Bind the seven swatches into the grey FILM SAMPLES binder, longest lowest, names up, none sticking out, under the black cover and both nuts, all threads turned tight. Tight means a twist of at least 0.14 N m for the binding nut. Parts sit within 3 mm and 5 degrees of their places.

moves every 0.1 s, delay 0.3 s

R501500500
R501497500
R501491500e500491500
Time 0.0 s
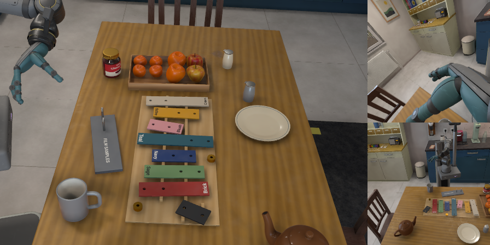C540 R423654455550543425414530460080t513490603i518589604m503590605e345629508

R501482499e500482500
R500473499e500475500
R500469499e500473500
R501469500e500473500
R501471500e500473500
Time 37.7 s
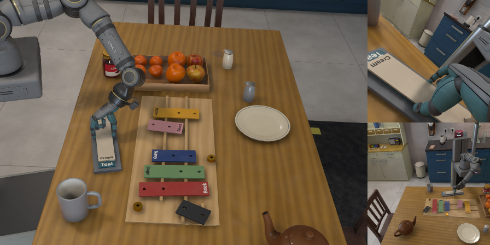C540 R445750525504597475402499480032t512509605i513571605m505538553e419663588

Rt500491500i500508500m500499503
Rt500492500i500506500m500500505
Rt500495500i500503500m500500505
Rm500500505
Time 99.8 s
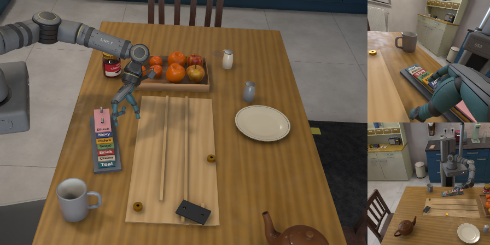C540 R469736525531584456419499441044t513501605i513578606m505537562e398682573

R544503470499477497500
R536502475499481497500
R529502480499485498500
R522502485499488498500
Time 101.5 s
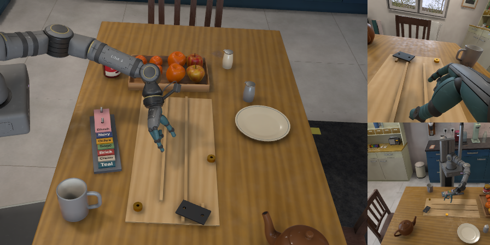C540 R499738502552581474455500411044t513501605i513578606m505537562e410685557

B504436501
B504436501
B503439500
B503445500
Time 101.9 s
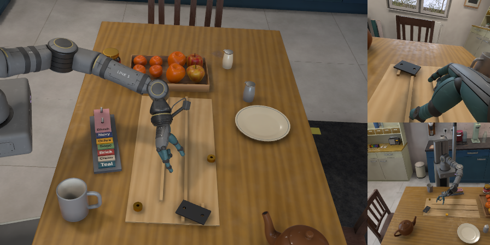C540 R507738479552581474455500411044t513501605i513578606m505537562e418685534

B503454500
B502465500
B501478500
R499499501
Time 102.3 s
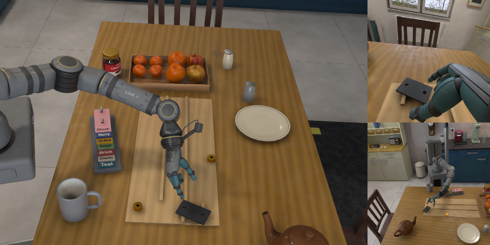C540 R514738456552581474455500411044t513501605i513578606m505537562e425685512

hold
hold
hold
hold
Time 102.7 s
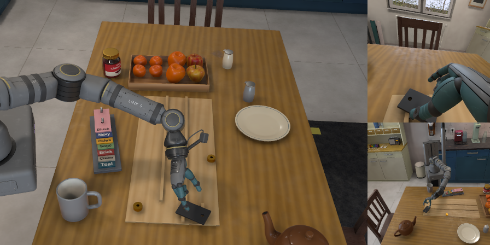C540 R516738451552581474455500411044t513501605i513578606m505537562e427685506

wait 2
R500503499i500501500
R501508498t500506500i500496500m500500499
R501516496t500501500i500499500m500499500
R502522495t500507500i500494500m500500499
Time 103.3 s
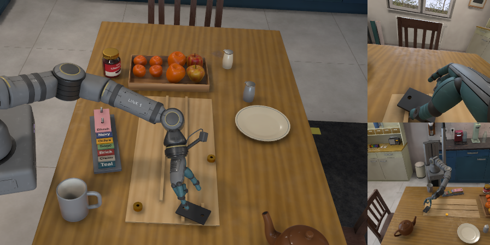C540 R516738451552581474455500411044t513501605i513578606m505537562e427685507

R502526495t500498500i500501500m500500501
R502526496
R501522498
R500516498
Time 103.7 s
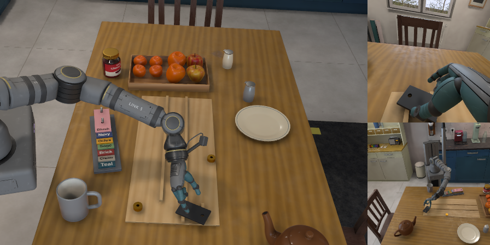C540 R516743450552581474455500411038t513505605i513574606m505537562e428688504

R500509499
R500504499500499500500
hold
hold
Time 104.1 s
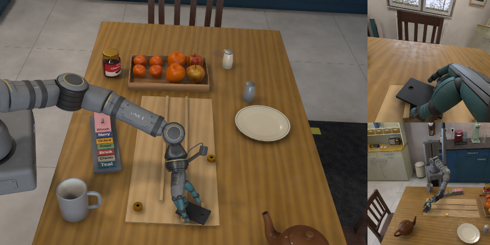C540 R517750450552581474455500411042t513502605i513576606m505537563e429691502

hold
hold
Rt500504500i500497500
hold
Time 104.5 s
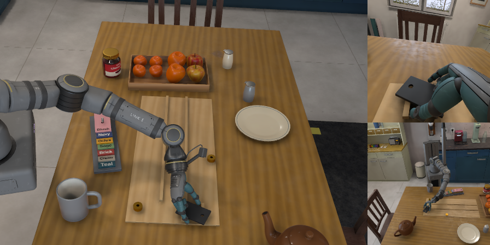C540 R517751449552581474456500410038t513505605i513574606m505537563e428691502

Rt500504500
Rt500504500i500497500
hold
Rt500503500i500497500
Rt500503500i500497500
Rt500503500i500497500
Rt500499500i500501500
Rt500507500i500493500m500500498
Rt501516498i501484498m500500497
Rt502522496i502478496
Rm500500497
Rt501524496i502477496m500500497
Ri502478496
Rm500500497
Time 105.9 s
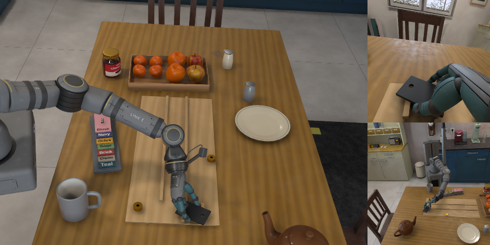C540 R517751450552581474456500410030t513510604i513569605m505537559e428691502

R500497500
R500492500
R500482500m500500498
R500470500
R497460503500498500500
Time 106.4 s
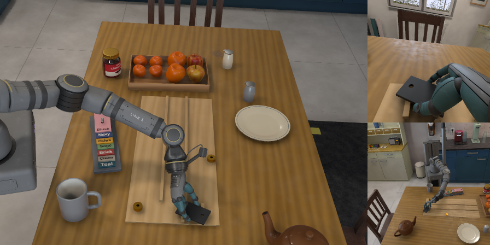C540 R517750450552581474456500410030t512510605i513569605m505537556e428691502

R492455508500494500500m500501498e485477525
R484461518500487500500
R475475529500479500500
R468489537500473500500
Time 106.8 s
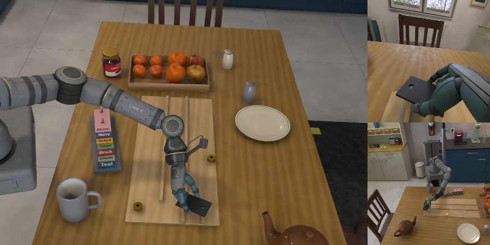C540 R516739451553581476458500409030t512510605i513569605m505537554e426685507

R464497542499469500500
R462499544499468500500
R461500544499467500500
R460500544499467501500
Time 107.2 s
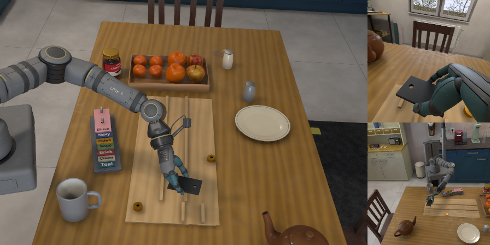C540 R507732462558581492485501401030t512510605i513569605m505538553e411676521

R461501544500467501500
R462501544500467501500
R463500545500466500500t503524496
R464498547500466500500
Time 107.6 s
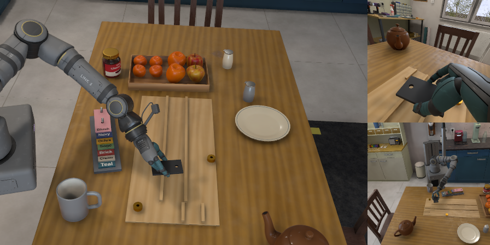C540 R494733478557581513523500403030t512510605i513569605m505538553e397657525

R465497549500465499500
R465497550501465499500
R465498549501466500500e497475478
R465499548501466500500e496482484
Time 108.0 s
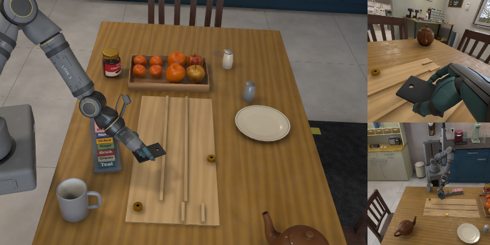C540 R480733493547582533558499418030t513510605i513569605m505538553e398633512

R465500547501466501500e496487488
R465500547501466501500
R465500547501466501500
R466500546501466500500
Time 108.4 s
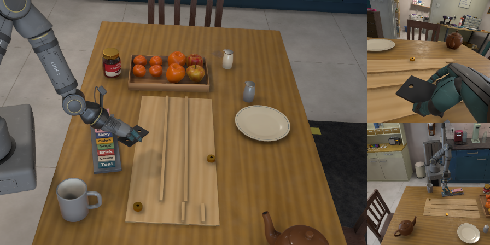C540 R467733510532582549585499447030t513510605i513569605m505538553e397626506

R467500546501467500500
R469500543500469501500
R472500539500472501500e498499499
R477502532500476501500
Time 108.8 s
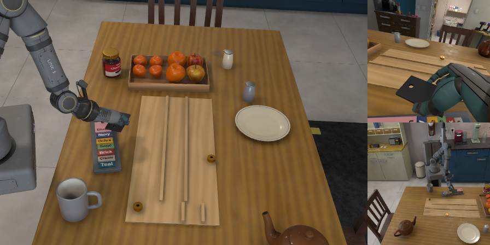C540 R454733526511581557599499483030t513510605i513569605m505538553e396623504

R481505526500481500500
R487509519500486500500
R493511511
R497511504500496501500
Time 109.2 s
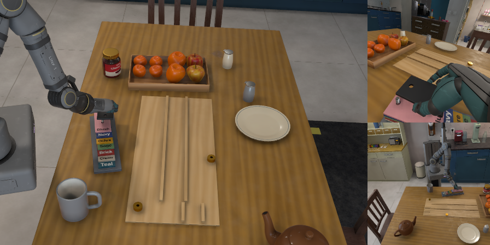C540 R445733538493581558599500513030t513510605i513569605m505538553e395623504

hold
R500503500501499500500
hold
Rt501523495
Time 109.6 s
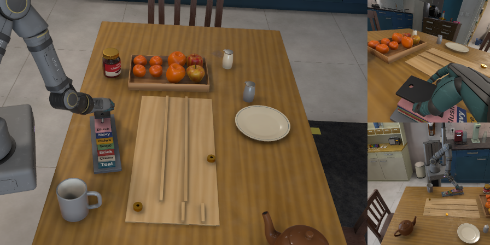C540 R442737541489582557598500520030t513510605i513569605m505538553e397626507

hold
hold
R501499498
R501499497500500501500
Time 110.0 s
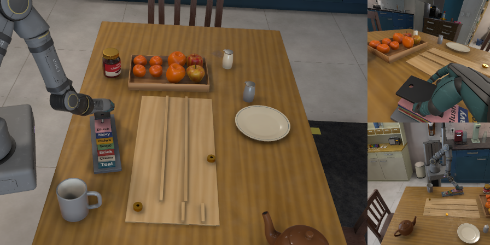C540 R442737541489581557598499520030t513510605i513569605m505538553e397627507

hold
hold
R500502498
R500505499
R500509499
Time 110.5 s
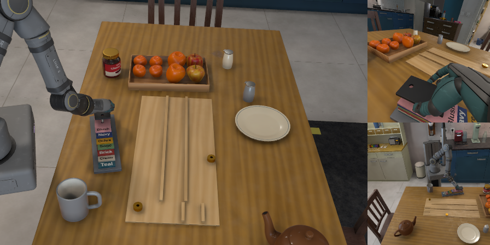C540 R442737540488581557598500520030t513510604i513569605m505538553e398626507

R501512499
R501512499
R501511499
R501508499
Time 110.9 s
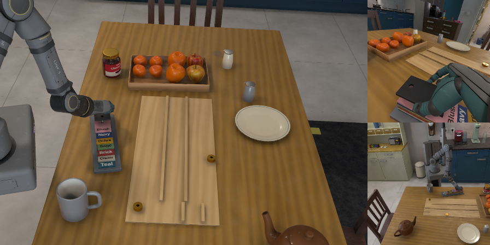C540 R442739540488581557598500520030t513510604i513569605m505538553e399629508

hold
R500501499
hold
hold
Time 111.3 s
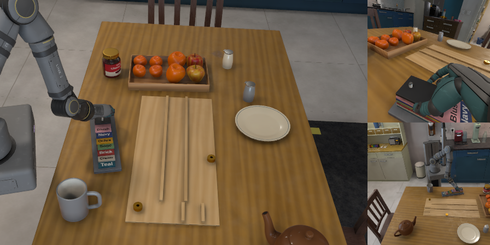C540 R442742540488581557598500520030t513510604i513569605m505538553e400632510

Rt500512499i501488499
Rt501500500i500499500
Rt500499500i500501500
Rt500499500i500502500
Rt500499500i500502500
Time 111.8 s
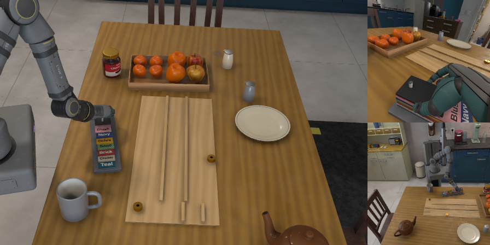C540 R442742540488581557598500520032t513509605i513570605m505538553e400632510

Rt500498500i500502500
Rt500492500i500508500m500499504
Ri500506500m500500505
Rt500495500m500500505
Rm500500505
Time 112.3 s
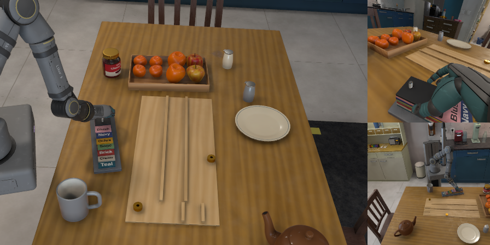C540 R442742540488581557598500520037t513506605i513574606m505538553e400632510

Rm500499504
Rm500500502
R501498499m500500503
R501495500
R501488498m500500503
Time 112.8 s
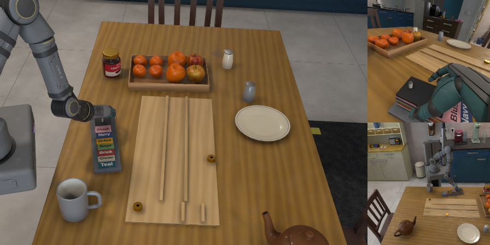C540 R442742540488581557598500520044t513501605i513578605m505537560e400631510

R503479494499499500500e492482485
R506477484497498499500
R512482472494496499500
R517491459492495498500m500500499
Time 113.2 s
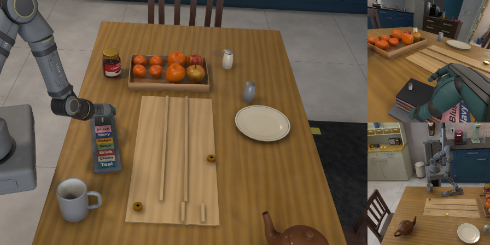C540 R443739539488581557598500521044t513501605i513578605m505537563e399628508

R522498448490493498500
R524502441488492497500e520498485
R525503437487491496500e521502487
R525504435487492496500e522505489
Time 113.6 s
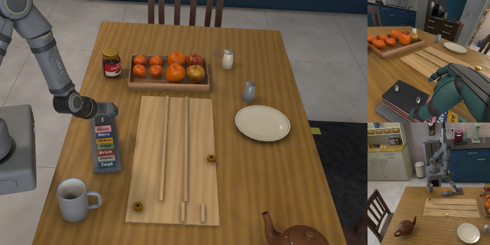C540 R448735528487586550597500526044t513501605i513578605m505537562e401624501

R525504435487492496500e523507490
R525504435487492496500e524510490
R525505436487491496500e525512491
R525505437488491495500e526515491
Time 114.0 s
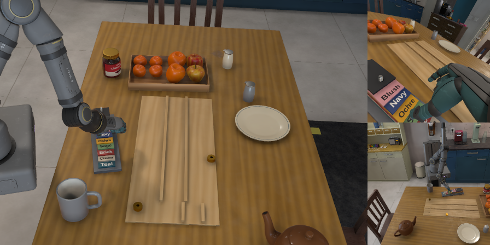C540 R456736507487593536594500535044t513501605i513578605m505537562e408625497

R524505437488492495500e527517490
R524505438488492494500e527518489
R523504439488492494500e527519487
R522504442489492494500e525519486
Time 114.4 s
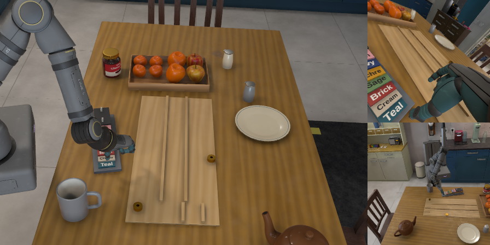C540 R465738485490597521590500544044t513501605i513578605m505537562e417629494

R521504446490493494500e523519485
R518504453491494495500e520517486
R515503461493495496500e516514487
R511502471495496497500e512511490
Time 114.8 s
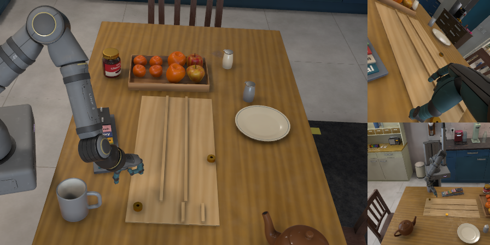C540 R473740466495600508585500552044t513501605i513578605m505537562e426636490

R507501480496498498500
R504501488498499498500
hold
hold
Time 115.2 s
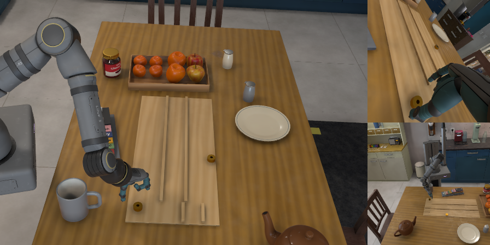C540 R478741454499600501582500557044t513501605i513578605m505537562e431640486

hold
hold
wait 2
Rt499499500i501501500m500500504
Rt499496500i503505500m499503519
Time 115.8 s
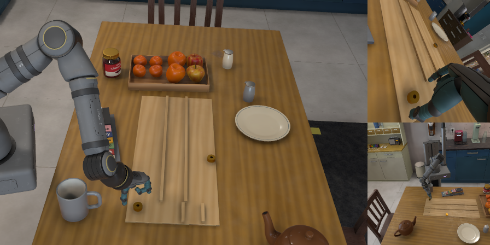C540 R478741453500600500582500557044t513501605i513578605m505537562e431640485

Rt500492500i505509500m499521536
Rt500491499i505508499m500541537
Rt500493499i504506499m501549524
Ri503503499m501532508
Rm501518500
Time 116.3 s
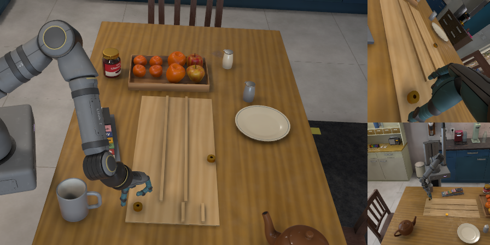C540 R478741453500600500582500557064t513493604i517586605m504553597e431640485

hold
Rm500504500
hold
hold
